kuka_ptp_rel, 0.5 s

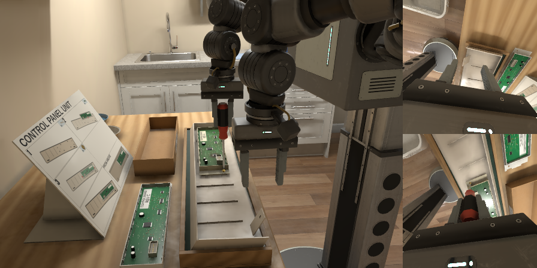R joints 117 -8 -113 106 -57 20 -48, 409 42 207, -1 0 -100, 96 -30 -1, 28. L joints 119 52 -121 130 -74 9 66, 408 344 200, -1 0 -100, 99 -15 -1, 55. Torso joints 773. Base. Camera 609 842 516, -16 -91 -38, -98 18 -3

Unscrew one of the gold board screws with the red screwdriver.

R: PTP_REL {A1 -5.02, A2 1.78, A3 6.00, A4 -0.95, A5 -8.31, A6 -2.14, A7 61.55}
R: GRIP(0.0)
L: PTP_REL {A1 -0.05, A2 -0.02, A3 -0.01, A4 -0.02, A5 0.02, A6 -0.04, A7 0.00}
